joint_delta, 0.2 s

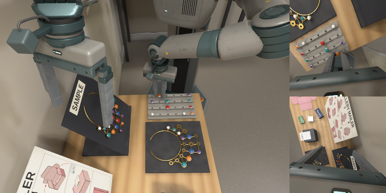R joints 102 0 -67 41 71 -103 38, 809 -31 351, 25 0 -97, 0 -100 0, 128. L joints 101 15 -118 121 87 -64 108, 452 25 20, 0 0 -100, 8 -100 0, 23. Torso joints 708. Base. Camera 961 211 697, -55 -28 -79, -40 91 -5

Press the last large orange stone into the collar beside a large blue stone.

R500500500501500500500500 L497500501499499499500477 B500500500
